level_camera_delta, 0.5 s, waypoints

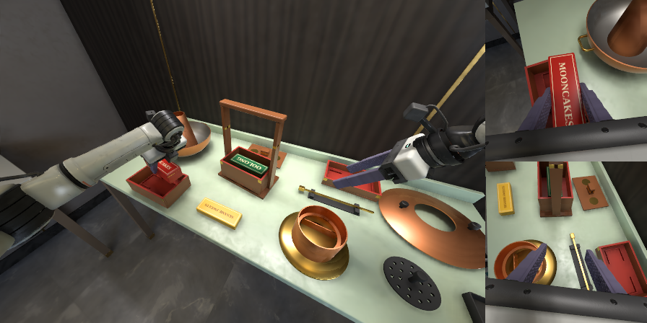R 294 327 325, -38 82 43, 75 0 67, 80. L -306 406 460, -45 82 35, 61 0 79, 56. Base. Head -6 40. Camera 523, 0 64 76, 100 0 0

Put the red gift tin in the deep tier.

R500500500 L469508486500480500490 B500500500
